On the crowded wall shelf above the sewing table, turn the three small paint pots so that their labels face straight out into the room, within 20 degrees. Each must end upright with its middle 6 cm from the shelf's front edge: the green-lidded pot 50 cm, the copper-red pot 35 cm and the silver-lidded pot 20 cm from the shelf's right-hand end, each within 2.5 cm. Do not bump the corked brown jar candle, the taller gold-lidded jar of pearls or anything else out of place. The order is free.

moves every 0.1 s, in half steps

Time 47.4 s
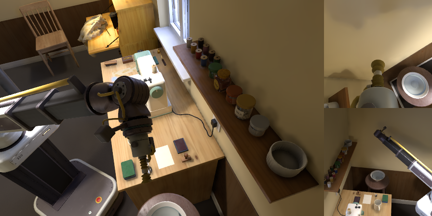C547 R484600293517551416405531499040e453584340

hold
R506500503504500498500
R515502510511500495500
R527504519523500491500
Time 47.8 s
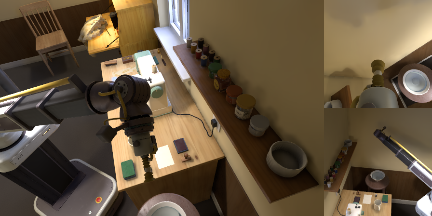C547 R485600294518555419406533501040e454583340

R535506526531500490500
R542508529535502488500
R544508533537502487500
R544508533538502485500
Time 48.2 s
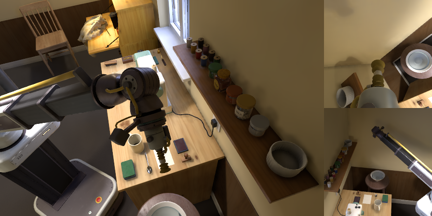C547 R493602300522569431408539509040e460578338

R544508533538502485500
R544508533539504487500
R547508534539504487500
R549508536537504487500
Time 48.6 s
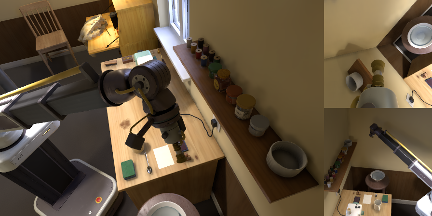C547 R503603307529584454413543524040e466573336

R549510538537506487500
R554512542537506487500
R558512543539508487500
R562512547537510487500
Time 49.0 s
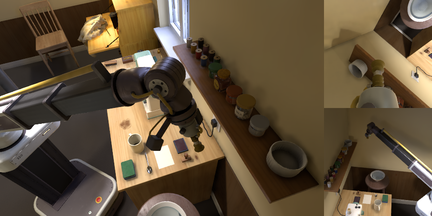C547 R514606316534590475418542540040e474572334

R569514552537512487500
R578516559531514488500
R587518564527518491500
R591518563521520491500
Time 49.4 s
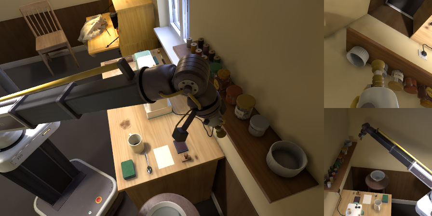C547 R530609328539591490427538557040e486573337

R593518565517522492500
R592518561515522494500
R594518561513522494500
R596516555513522494500
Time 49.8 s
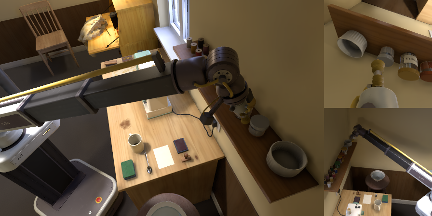C547 R549613340542591493438534571040e503576346

R593516553513522494500
R578514543512518497500
R556510529508512497500
R532502516504506498500
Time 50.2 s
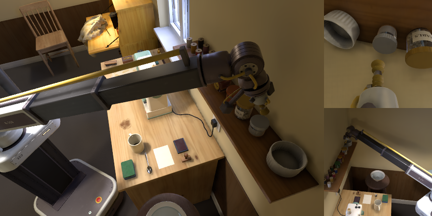C547 R563615348543590494448530580040e517579354

R513500504
hold
hold
hold
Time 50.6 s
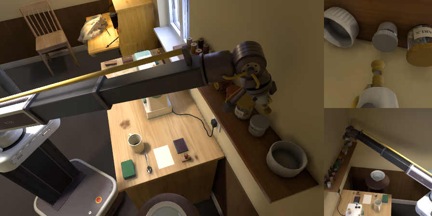C547 R564615349544590494448530580040e519579354

R496506500501500510460
R494514499504500520500
R494522499506500530500
R494528499504500536500
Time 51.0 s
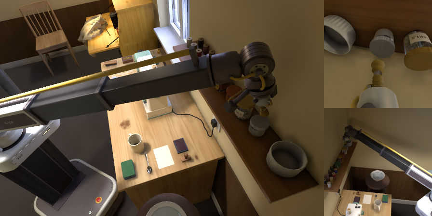C547 R563618349530595497444520581000e523579353

R494530501505500538500
R496530500505500538500
R498530498504500536500
R500528498504500530500
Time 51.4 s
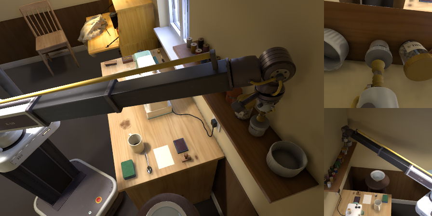C547 R562624348505600499441504581000e534582352

R500526500502500518500
R500520500
R498512500
hold
R500500500
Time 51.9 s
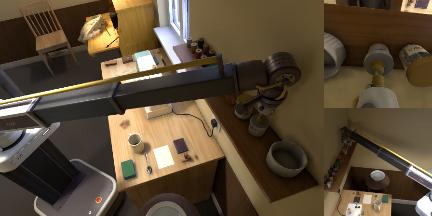C547 R562627349500600500441500581000e538585351

R498492500500498500500
R488484498500484500500
R475480495500470500500
R467486492500462500500
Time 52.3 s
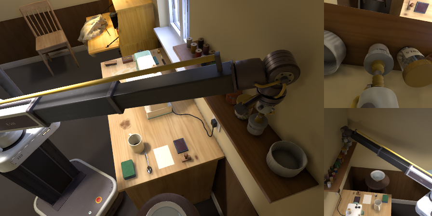C547 R560625348500600500433500575000e536583351

R468494490500458500500
R479498493500442500500
R492498497500426500500
R500498500500412500500
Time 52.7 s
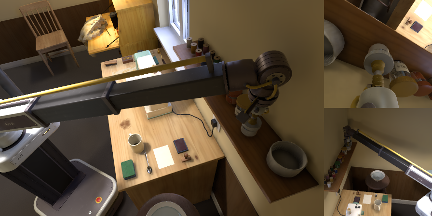C547 R555624347500600500410500544000e532583350

R502498502500404500500
R500498500500400500500
R500498500500400500500
R500500500500400500500
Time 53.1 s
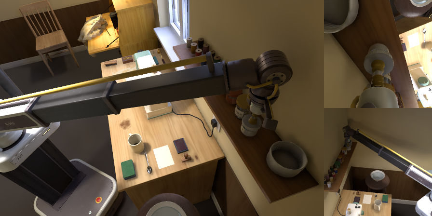C547 R556624347500600500402500478000e532582350

R500500500500402500500
R498498500500418500500
R498498500500438500500
R500498500500466500500
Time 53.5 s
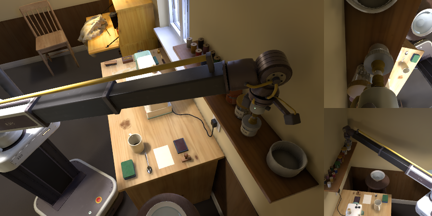C547 R556624347500600500430500429000e532582350

hold
hold
hold
R500506500500506500500
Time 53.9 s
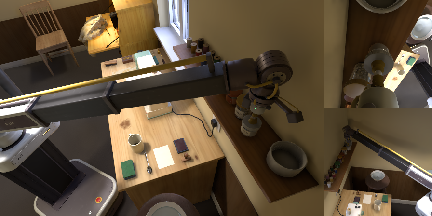C547 R556624347500600500434500425000e532582350

R500512500500510500500
R500516502
R500514500500502500530
R500510500
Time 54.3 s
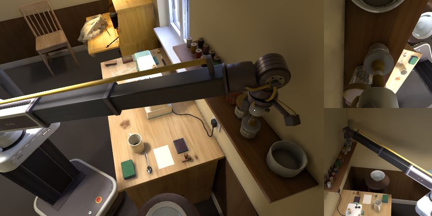C547 R556627347500600500431500428000e532585350

hold
hold
hold
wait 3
R500484502499500494500
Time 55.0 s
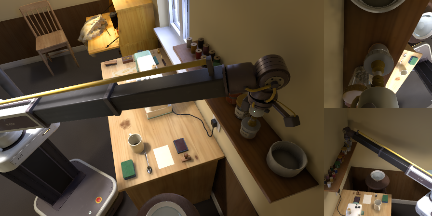C547 R556627347500600500431500428040e532585350

R500466504499500488500
R498448514497500478500
R496442529498500468500
R492448551497500462500
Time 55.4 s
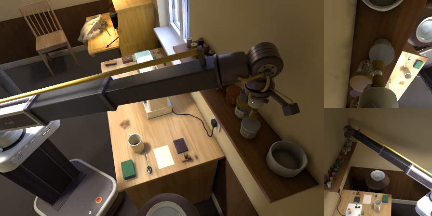C547 R556619350513599498431508428040e525578353

R489462570497500460500
R487476592500500464500
R487488604502500468500
R487500608503500479500
